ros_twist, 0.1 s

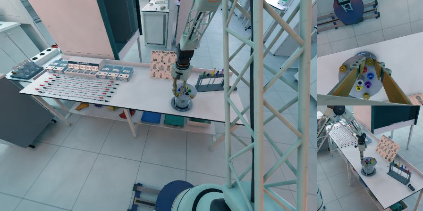R 744 189 205, -1 -1 -100, 36 93 -1, 38. Base. Camera 55 224 865, 62 11 -78, 18 -98 0

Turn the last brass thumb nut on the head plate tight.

twist: {linear: {x: 0.003, y: 0.002, z: -0.010}, angular: {x: 0.00, y: 0.01, z: 1.50}}
gripper: {position: 0.011}
cmd_vel: {linear: {x: 0.000, y: 0.000}, angular: {z: 0.00}}
